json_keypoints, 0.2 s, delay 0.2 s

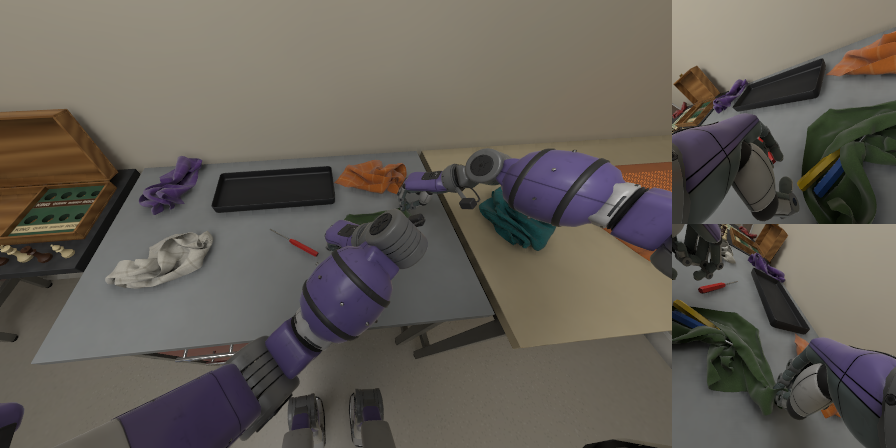R 531 -245 847, 4 6 -100, 61 79 7, 0, tips 17 46 121, 23 56 126, 6 51 123, -10 43 56. L 397 -53 859, 0 0 -100, -75 -66 0, 13, tips 17 -27 106, 18 -67 108, 6 -43 74, -10 -40 66. Base. Head -5 55. Camera 143 -6 1341, 57 -5 -82, -9 -100 0
{"right": {"points": [525.5, -251.9, 967.0, 524.7, -253.2, 846.6, 537.0, -237.4, 848.0], "thumb": [16.7, 46.4, 121.1], "index": [23.3, 56.5, 125.7], "middle": [6.0, 51.4, 123.2], "ring": [-10.0, 43.0, 55.8]}, "left": {"points": [397.1, -52.8, 978.8, 384.7, -64.2, 858.8, 409.6, -42.1, 858.8], "thumb": [17.0, -26.8, 106.4], "index": [17.5, -66.7, 107.9], "middle": [6.1, -43.4, 74.5], "ring": [-9.9, -40.4, 66.3]}, "base": [0.0, 0.0, 0.000], "head": [-0.086, 0.958]}

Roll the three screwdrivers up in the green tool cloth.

{"right": {"points": [525.4, -252.1, 967.2, 524.6, -253.3, 846.8, 536.9, -237.6, 848.2], "thumb": [17.8, 64.5, 112.0], "index": [20.5, 41.5, 119.5], "middle": [5.5, 43.7, 118.8]}, "left": {"points": [395.7, -57.3, 963.5, 384.6, -70.2, 843.5, 406.6, -45.2, 843.5], "thumb": [17.1, -26.4, 106.3], "index": [17.5, -66.8, 107.9], "middle": [6.1, -43.5, 74.5], "ring": [-9.9, -40.4, 65.6]}}
